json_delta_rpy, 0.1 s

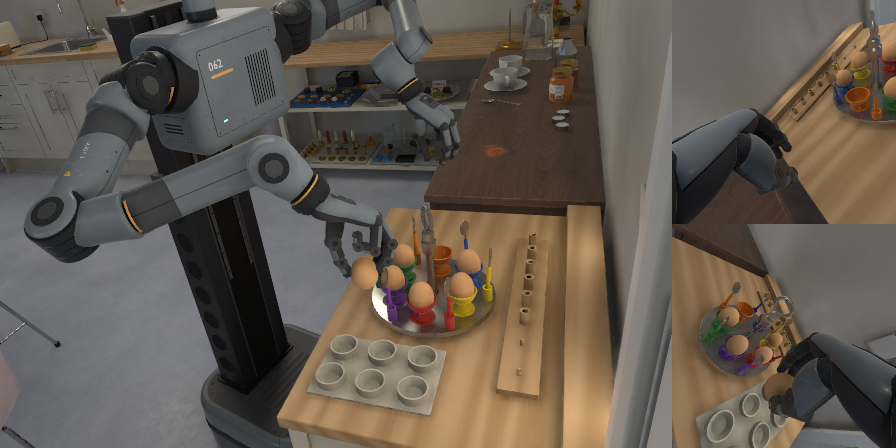R 538 -219 165, 16 -15 -98, 67 74 0, 33, tips 17 21 123, 26 70 125, 6 71 125, -14 43 57. L 460 198 162, 0 -1 -100, -100 0 0, 23, tips 17 -27 123, 25 -66 125, 6 -66 124, -13 -41 67. Base. Camera 971 -782 655, -56 66 -50, 81 57 -14

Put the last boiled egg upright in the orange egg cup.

{"right": {"position": {"x": -2.6, "y": 19.9, "z": 12.3}, "rotation": {"roll": -0.2, "pitch": 0.0, "yaw": 1.5}, "grip": 0.19}}
